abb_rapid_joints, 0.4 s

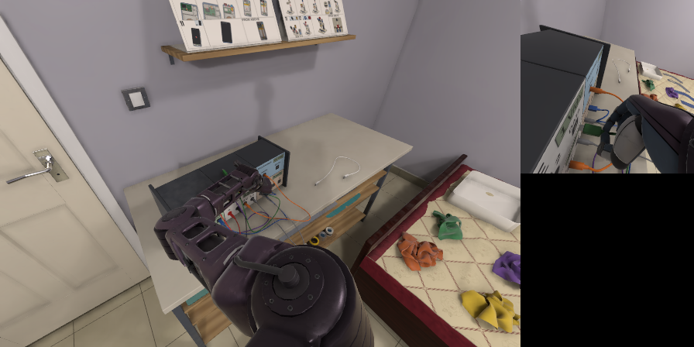R joints 63 12 101 83 -63 -45 39, 334 -626 928, 38 -17 -91, -62 -77 -11, 0, tips 14 29 91, 17 40 91, 6 38 52, -9 35 47, -18 35 43. Torso joints 771. Base. Head -66 39. Camera 85 -82 1504, 31 -71 -63, -92 -40 0
MoveAbsJ [63.2,11.8,100.8,82.6,-62.9,-44.8,38.7], vmax, fine, tool0;
g_MoveTo 0.0;
Set_thumb [13.6,28.7,90.6];
Set_index [16.5,40.3,90.7];
Set_middle [5.6,37.9,52.5];
Set_ring [-8.9,35.5,47.3];
Set_little [-18.2,34.6,43.0];
Set_torso [771.5];
Set_base [0.0,0.0,0.0];
Set_head [-66.4,39.0];

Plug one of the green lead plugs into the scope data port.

MoveAbsJ [63.3,12.0,100.6,81.8,-63.7,-44.7,39.7], vmax, fine, tool0;
Set_thumb [17.5,48.1,78.7];
Set_index [20.5,24.4,77.1];
Set_middle [5.6,37.9,52.4];
Set_ring [-9.0,35.6,47.1];
Set_little [-17.9,34.6,43.0];
Set_base [0.0,-0.2,0.0];
